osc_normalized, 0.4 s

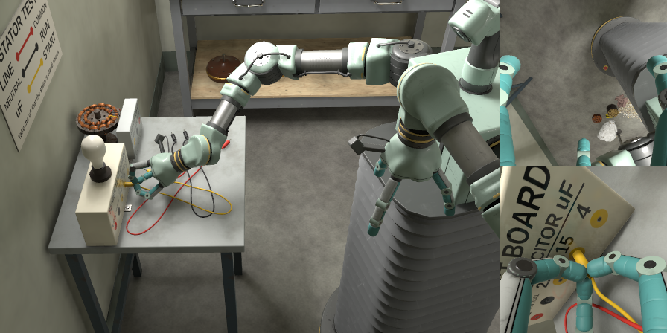R 746 -352 47, 82 -25 -51, -49 15 -86, 3, tips 0 -6 129, 11 6 131, -9 6 131. L 304 231 426, 0 0 -100, 0 -100 0, 142, tips 0 82 147, 71 -41 147, -71 -41 147. Base. Camera 737 810 1160, -20 -70 -69, -96 29 -2

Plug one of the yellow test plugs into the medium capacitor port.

[-0.080, 0.034, 0.000, 0.000, 0.000, 0.000, 1.00, 0.000, 0.000, 0.000, 0.000, 0.000, 0.000, 0.000, 0.000, 0.000, 0.010, -0.003, -0.002, 0.000, 0.000, 0.000, -1.00, 0.000, 0.000, 0.000, 0.000, 0.000, 0.000, 0.000, 0.000, 0.000, 0.001, 0.000, 0.002]
